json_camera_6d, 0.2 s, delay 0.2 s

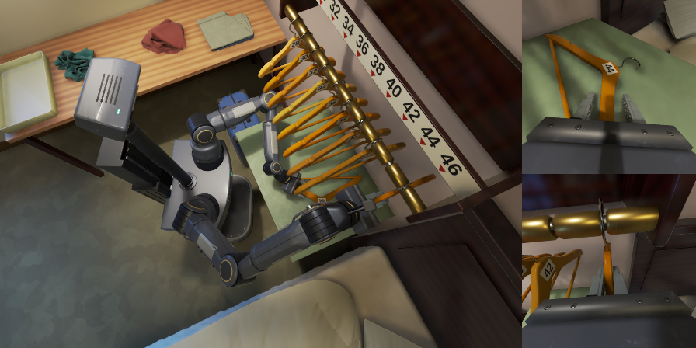R 324 67 663, 86 -22 46, 39 87 -31, 14. L 220 88 1238, 75 52 41, -46 85 -25, 50. Base. Camera 1966, -4 -32 -95
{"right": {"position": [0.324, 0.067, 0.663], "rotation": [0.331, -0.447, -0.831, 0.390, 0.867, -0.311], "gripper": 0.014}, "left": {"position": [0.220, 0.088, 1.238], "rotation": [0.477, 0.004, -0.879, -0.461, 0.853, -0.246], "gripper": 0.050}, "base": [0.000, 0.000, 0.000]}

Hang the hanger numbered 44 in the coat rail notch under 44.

{"right": {"position": [0.329, 0.070, 0.679], "rotation": [0.329, -0.446, -0.832, 0.390, 0.867, -0.311], "gripper": 0.000}, "left": {"position": [0.228, 0.097, 1.253], "rotation": [0.479, 0.005, -0.878, -0.459, 0.854, -0.246], "gripper": 0.010}, "base": [0.000, 0.000, 0.000]}
